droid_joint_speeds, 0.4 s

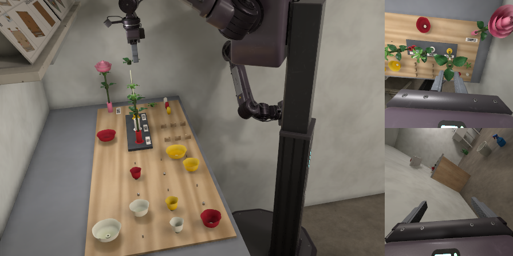R joints 37 14 -142 82 -79 14 -166, -102 -291 833, -82 -55 -18, -21 57 -79, 110. L joints 123 21 -121 90 -72 31 11, 521 105 1160, 0 0 -100, 57 -82 0, 24. Torso joints 851. Base. Camera -243 1259 1552, 37 -81 -46, -92 -40 -4

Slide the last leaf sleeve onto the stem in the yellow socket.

[0.00, 0.00, 0.00, 0.00, 0.00, 0.00, 0.00, 0.00, -0.05, -0.01, -0.01, 0.00, 0.03, -0.04, 0.01, 0.83, 0.000, 0.000, 0.000, 0.000]
